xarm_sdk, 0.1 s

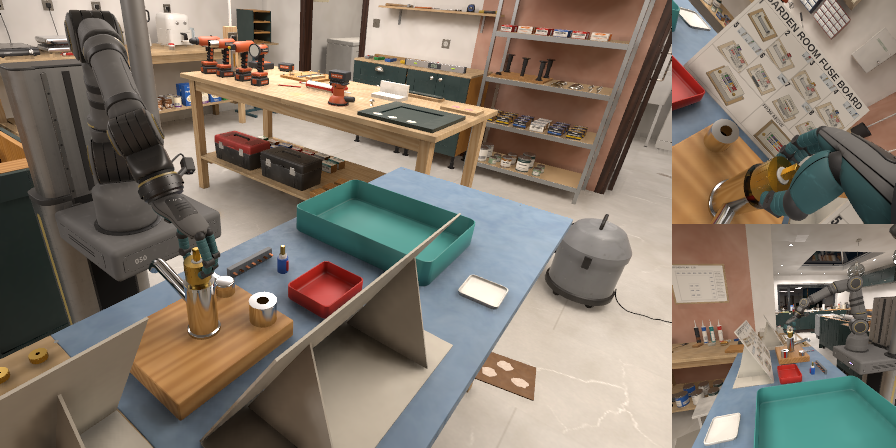R 492 -107 173, 0 -2 -100, 100 -1 0, 32, tips 13 18 104, 21 62 105, 5 62 105. Base. Camera 991 -430 560, -51 72 -47, 79 61 6
arm.set_servo_cartesian([492.1, -107.0, 173.2, -179.8, 1.0, 89.6])
arm.set_gripper_position(340)
arm.move_thumb(12.8, 17.7, 104.2)
arm.move_index(20.9, 62.5, 105.4)
arm.move_middle(5.1, 62.5, 105.4)
base.move(0.0, 0.0, 0.0)

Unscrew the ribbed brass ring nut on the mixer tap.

arm.set_servo_cartesian([493.5, -106.0, 173.9, -180.3, 0.0, 120.1])
arm.set_gripper_position(185)
arm.move_thumb(14.8, 47.7, 94.2)
arm.move_index(17.9, 44.5, 100.4)
arm.move_middle(5.1, 44.5, 99.4)
base.move(-0.1, 0.1, 0.0)
